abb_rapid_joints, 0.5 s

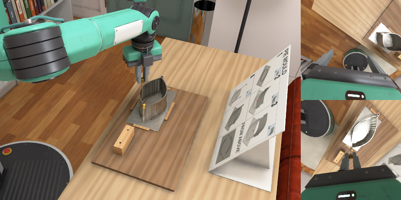R joints 116 24 -117 91 -66 75 127, 621 -81 1004, 0 -1 -100, 93 36 0, 13. L joints 100 40 -87 93 97 -100 54, 620 230 1050, 0 0 -100, 0 -100 0, 110. Torso joints 584. Camera 586 -865 1637, 6 73 -68, 100 -6 3
T_ROB_R: MoveAbsJ [115.5,24.3,-116.7,90.9,-66.3,74.8,126.9], vmax, fine, tool0;
T_ROB_R: g_MoveTo 12.7;
T_ROB_L: MoveAbsJ [99.8,39.7,-86.5,93.2,97.1,-99.9,54.3], vmax, fine, tool0;
T_ROB_L: g_MoveTo 110.0;
Set_torso [584.1];

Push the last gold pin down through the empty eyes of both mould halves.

T_ROB_R: MoveAbsJ [110.9,7.5,-113.2,68.5,-62.7,78.6,123.1], vmax, fine, tool0;
T_ROB_R: g_MoveTo 0.0;
T_ROB_L: MoveAbsJ [99.9,39.7,-86.5,93.1,97.2,-100.0,54.3], vmax, fine, tool0;
Set_torso [583.2];
